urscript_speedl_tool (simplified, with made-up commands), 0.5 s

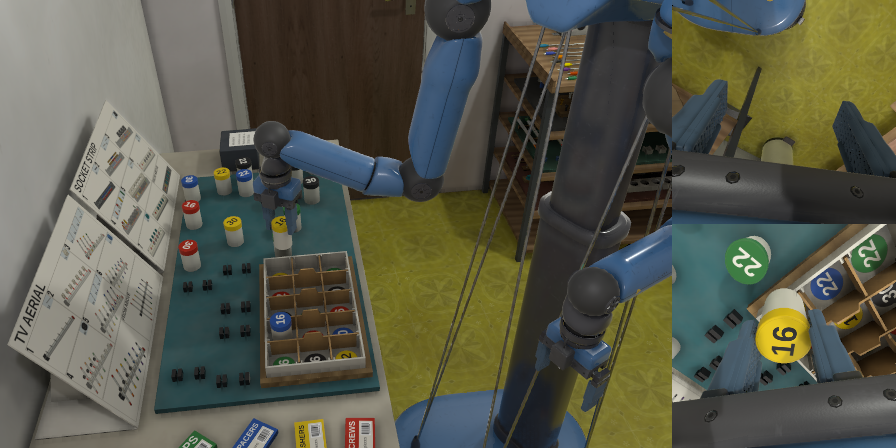R -152 888 1124, 0 100 1, 93 0 -37, 43. L 376 925 704, 0 100 0, 54 0 -84, 94. Base. Camera 1042, -2 62 78, 100 3 0

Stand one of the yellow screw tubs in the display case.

right: speedl(in_tool([-0.112, 0.142, 0.009, 0.00, 0.00, -1.26]), a=5)
right: rq_move(167)
left: speedl(in_tool([0.000, 0.000, 0.000, 0.00, 0.00, 0.00]), a=5)
left: rq_move(0)
set_base([0.000, 0.000, 0.000])
